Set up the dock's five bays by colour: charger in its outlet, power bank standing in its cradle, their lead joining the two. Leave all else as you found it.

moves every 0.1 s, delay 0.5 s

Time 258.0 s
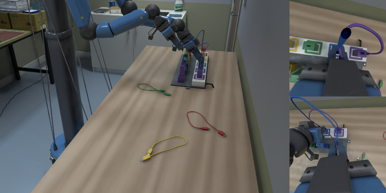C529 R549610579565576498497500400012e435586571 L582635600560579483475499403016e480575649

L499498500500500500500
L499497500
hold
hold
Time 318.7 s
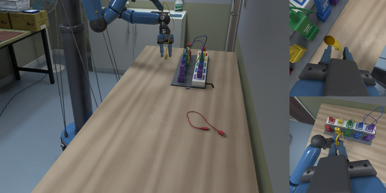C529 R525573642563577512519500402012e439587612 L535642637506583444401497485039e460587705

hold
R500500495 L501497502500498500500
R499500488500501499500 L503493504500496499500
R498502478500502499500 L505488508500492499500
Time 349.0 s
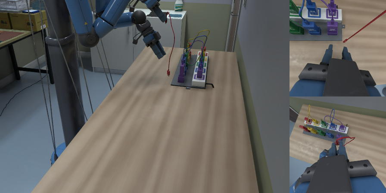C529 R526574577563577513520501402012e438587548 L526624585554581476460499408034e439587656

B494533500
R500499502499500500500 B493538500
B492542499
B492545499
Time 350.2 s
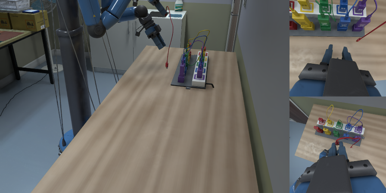C529 R529574621563577513520500402012e441587592 L528624629554581476460499408034e442587701

B493539499
B494535499
B495529500
B495524500
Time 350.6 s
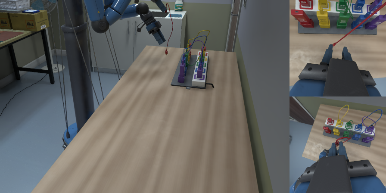C529 R530574644563577513520500402012e442587615 L530624652554581476460499408034e443587723

B496518500
B498512500
B499506500
hold
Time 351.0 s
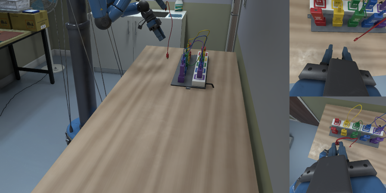C529 R531574660563577512520500402012e443587630 L531624668554581476460499408034e444587739

hold
hold
hold
hold
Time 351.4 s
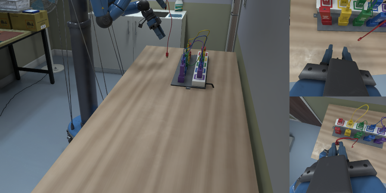C529 R531574666563577512520500402012e443587636 L531624674554581476460499408034e445587745

hold
hold
hold
hold
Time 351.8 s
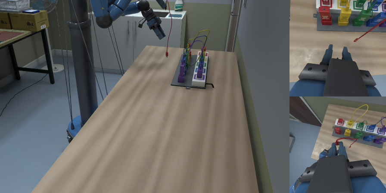C529 R531574665563577513520500402012e443587636 L531624673554581476460500408034e445587745

hold
hold
L500500500500500500506
hold
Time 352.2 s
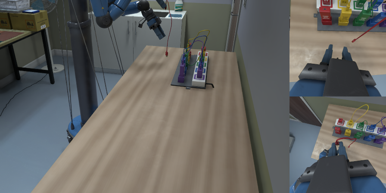C529 R531574666563577513520500402012e443587636 L531624674554581476460499408034e445587745

hold
hold
hold
hold
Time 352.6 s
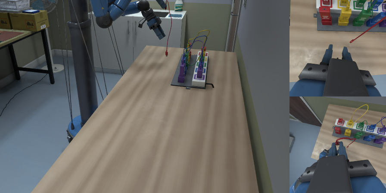C529 R531574665563577513520500402012e443587636 L531624673554581476460499408034e445587745

hold
hold
hold
R500500499
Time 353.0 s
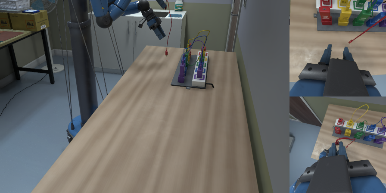C529 R531574666563577513520500402012e443587636 L531624673554581476460499408040e445587745

L499500499
hold
hold
hold
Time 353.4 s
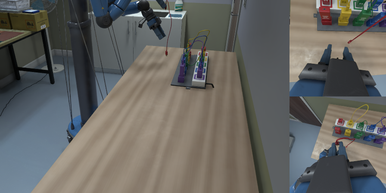C529 R531574666563577513520500402012e443587636 L531624673554581476460499408040e445587745

hold
hold
hold
hold
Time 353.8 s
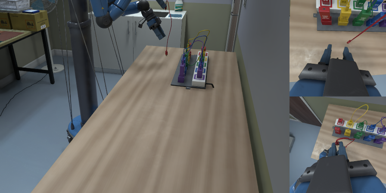C529 R531574665563577513520500402012e443587636 L531624673554581476460499408040e445587745

hold
hold
hold
hold
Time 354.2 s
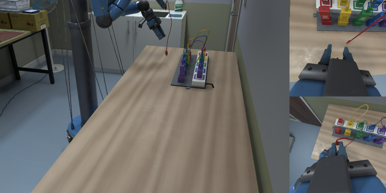C529 R531574665563577513520500402012e443587636 L531624673554581476460499408040e445587745

L501501499500504500500
L502502497501508500500
L503503495501513501500
L503504493501517501500
L503505493501518501500
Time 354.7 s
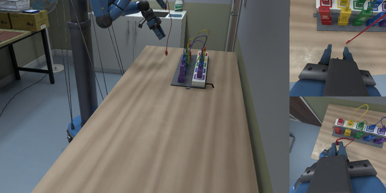C529 R531574665563577513520500402012e443587636 L531624673554581476460499408040e445587745

L504504492501518501500
L504504493501518501500
L503505494501518501500
L503505493500518500500
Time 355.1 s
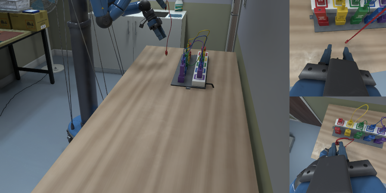C529 R531574665563577513520500402012e443587636 L532625671549582469446500416040e445587743

L503505493500519500500
L503505494500519501500
L503504495500518501500
L503505495501518500500
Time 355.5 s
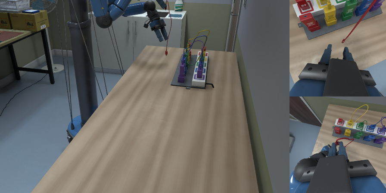C529 R531574665563577513520500402012e443587636 L533627668537583458425500434040e448588740

L502505495501518500500
L502504495500518500500
L502504495500518501500
L502505496500519501500
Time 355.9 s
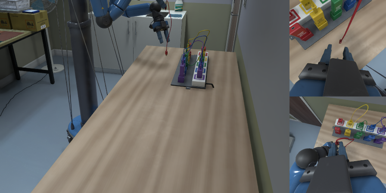C529 R531574665563577513520500402012e443587636 L534629666525583450411500455040e452588736

L503505496500518500500
L503505496500518500500
L502505496499518501500
L502504497499518501500
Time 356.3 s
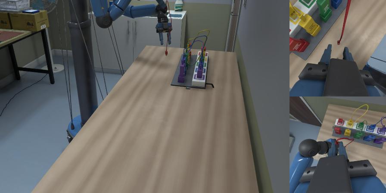C529 R531574665563577513520500402012e443587636 L536631663510583446402500481040e459588733

L503504497500518500500
L503504498500518500500
L502504498500518501500
L502504498500518501500
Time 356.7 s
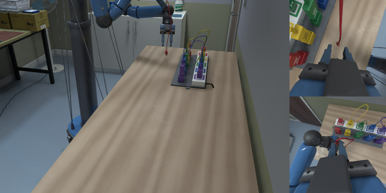C529 R531574665563577513520500402012e443587636 L537634661492583445401499513040e471586727

L503504497500518500500
L503504498499518500500
L502504499499519500500
L502504499500519500500
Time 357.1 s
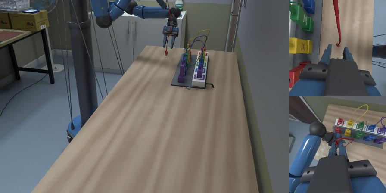C529 R531574665563577513520500402012e443587636 L538636660476583449408498540040e481583723

L503504498500518500500
L502504498500517500500
L501504499500516500500
L496504497500512500500
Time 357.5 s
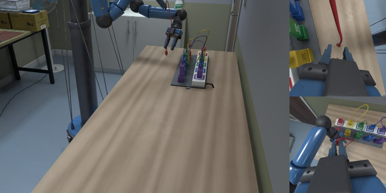C529 R531574665563577513520500402012e443587636 L539638659462582457423498564040e491579718

L491505494500507500500
L489505494500503500500
L490503495
hold
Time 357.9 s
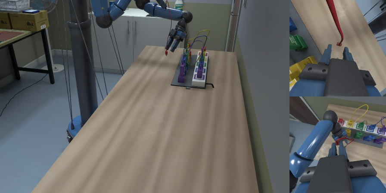C529 R531574665563577513520500402012e443587636 L540640658451582469444498583040e500572711

hold
L500500500
hold
hold
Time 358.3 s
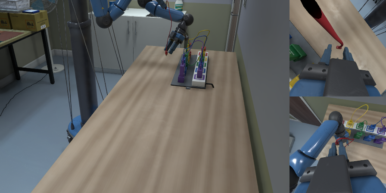C529 R531574665563577513520500402012e443587636 L537642656448582474452498588040e500572709

hold
hold
L499500500
hold
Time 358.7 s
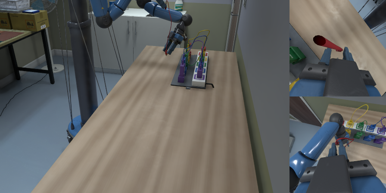C529 R531574665563577513520500402012e443587636 L536643656449582474452498588040e499572709

hold
hold
hold
L499500501
L498500502
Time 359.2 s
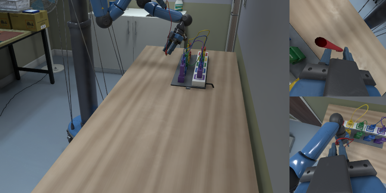C529 R531574665563577513520500402012e443587636 L536643656449582474452498588040e499572709

L498500503
hold
hold
hold
L500500500500500500460
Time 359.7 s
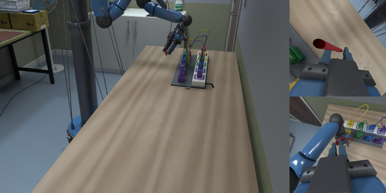C529 R531574665563577513520500402012e443587636 L535643656449582474452498588040e499572709

hold
hold
hold
hold
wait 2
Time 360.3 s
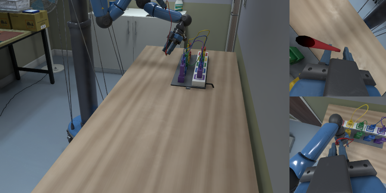C529 R531574665563577513520500402012e443587636 L535643657448582474452498588037e498573710

hold
R499500498 L501499500500498500500
R498500495 L501498500500495500500
R498500491500501500500 L501496500500491500500
R497500487 L501494500500488500500
R496501484500501500500 L501493499499485500500
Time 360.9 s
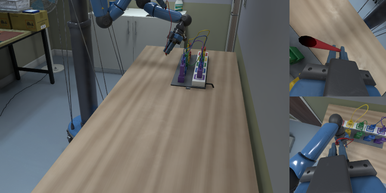C529 R531574665563577513520500402012e443587636 L535643657448582474452498588016e498573710

R496501481500502500500 L502493499499482500500
R496501481499502500500 L502492499500481500500
R496501481499502500500 L502492499500481500500
R496501481500502500500 L503492499499481500500
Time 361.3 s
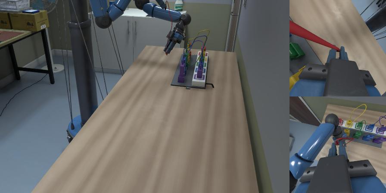C529 R530574661563577512519500402012e442587635 L536641657452582467441498581016e495576713

R496501480500502500500 L503492500499481500500
R496501480500502500500 L503492500500482500500
R496501481500502500500 L503492500500482500500
R496501481499502500500 L504492500500482499500
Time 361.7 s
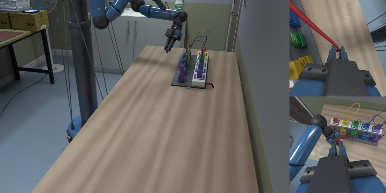C529 R529575653563577510516500401012e438588633 L537638656464582455421499561016e487580718

R496501480499502500500 L504492500499481499500
R496501480500502500500 L503492500499481500500
R496501481500502500500 L503492501500481500500
R496501481500502500500 L504492501500481500500
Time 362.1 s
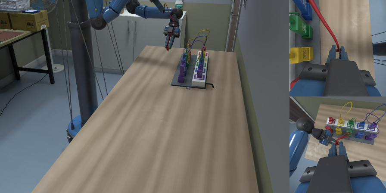C529 R527576644563577509514500401012e435588631 L538634656478581446407499536016e479584723

R496501480 L504492501499482500500
R496501480500502500500 L503492502500482499500
R497501481 L504492502500481499500
R498502482499502500500 L505492503498482500500
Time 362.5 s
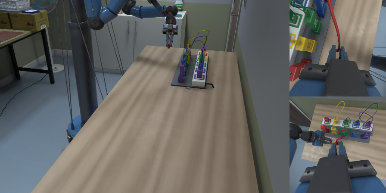C529 R525576636564577507511500401012e432588630 L540631656495581442400500507016e471586726

R500505483499503500500 L508493506496483500500
R508511489500503500500 L514494509495483499500
R517516496500502500500 L521496511494483498500
R526521506500502500500 L531497511494483498500
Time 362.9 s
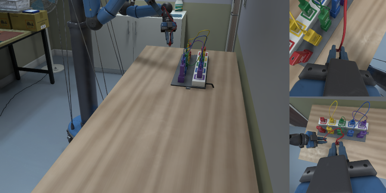C529 R524577627564577505509500400012e430588630 L542627657513581443402501479016e464587729

R532524515500503500500 L540499510494483499500
R535526521 L547499507495482499500
R535526524500502500500 L550498505497482500500
R535525525 L550498504499482501500
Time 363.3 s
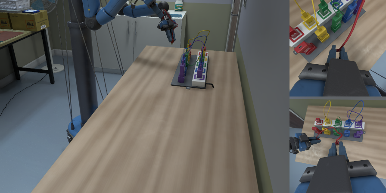C529 R527581622564577503505500400012e430588630 L548625661529576442411499454016e460588732

R535525525500501499500 L548500503500482501500
R534525526500502499500 L543501504501481502500
R534524526 L538503505503481503500
R531522524500501500500 L532506506504482503500
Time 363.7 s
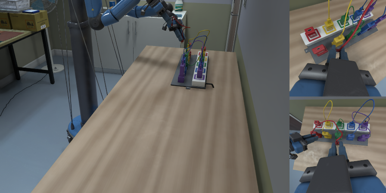C529 R540591629563577501502499400012e434588630 L565624664543572446425496434016e465587730

R526519520500502500500 L528508506505483503500
R518513514 L522509505505484503500
R510507509 L515509504504486503500
R504503505 L508507503503490502500
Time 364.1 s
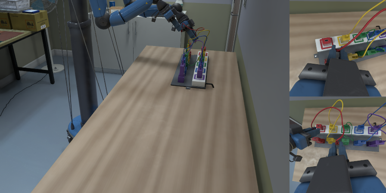C529 R556603640564577499499499400012e443587632 L585624666555574460446494416016e479584724

R501500502 L504504502502494501500
L501502501
hold
hold
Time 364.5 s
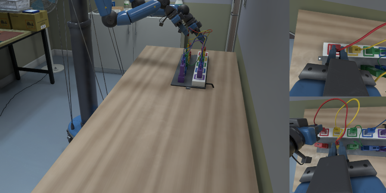C529 R566611648564577497497499400012e452585635 L598629669558579481471499404016e492578716

L500501500
L500501500499501499500
L500502500
L499503501500501499500
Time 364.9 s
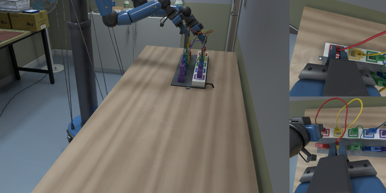C529 R566611648564577497497499400012e453585635 L599630669559580486477500403016e494577714

L499503500
L500504500
L500505500
L500505500
